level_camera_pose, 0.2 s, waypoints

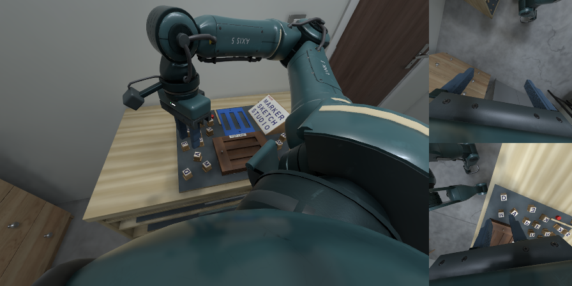R -63 248 258, -1 100 0, -73 -1 69, 36. L -529 288 -170, -1 100 1, 48 1 -88, 110. Base. Head -46 46. Camera 435, 0 72 70, 100 0 0
R484562314499600500427499569036 L368572207499600501548501412110 B500500500 E500500

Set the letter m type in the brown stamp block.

R486562316499600500461500592036 E501500
